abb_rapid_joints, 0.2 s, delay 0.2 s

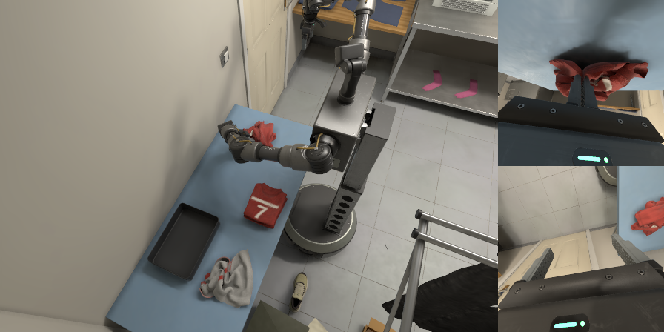R joints -6 129 8 114 -72 35 124, 372 -520 433, 0 0 -100, 0 100 0, 110. L joints 71 5 -101 52 -58 33 12, 512 -12 59, -37 -54 -75, 80 -60 3, 3. Torso joints 847. Base. Camera -5 959 1573, 26 -45 -85, -91 -41 -6
T_ROB_R: MoveAbsJ [-6.5,128.6,8.0,113.6,-72.2,34.5,124.3], vmax, fine, tool0;
T_ROB_R: g_MoveTo 110.0;
T_ROB_L: MoveAbsJ [70.9,5.0,-101.4,51.9,-58.1,32.9,12.4], vmax, fine, tool0;
T_ROB_L: g_MoveTo 3.5;
Set_torso [846.7];
Set_base [0.0,0.0,0.0];

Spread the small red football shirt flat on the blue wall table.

T_ROB_L: MoveAbsJ [72.9,15.2,-94.8,69.7,-58.3,24.0,15.6], vmax, fine, tool0;
T_ROB_L: g_MoveTo 0.0;
Set_base [-0.2,0.0,0.0];
